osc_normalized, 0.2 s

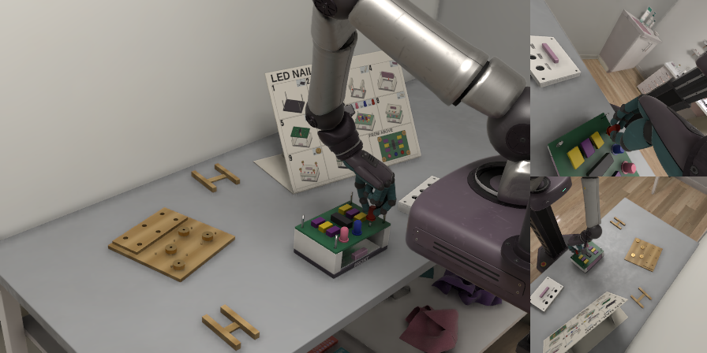R 385 -85 116, 0 0 -100, -89 -46 0, 7, tips 15 37 125, 25 58 126, 6 60 125, -10 43 56, -22 42 51. Base. Camera -356 961 891, 62 -61 -49, -69 -73 3

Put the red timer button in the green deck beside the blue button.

[0.000, 0.001, -0.044, 0.000, 0.000, 0.000, 1.00, 0.000, 0.000, 0.000, 0.000, 0.000, 0.000, 0.000, 0.000, 0.000, 0.000, 0.000, 0.000, 0.000, 0.000, 0.000, 0.000, 0.000, 0.000]
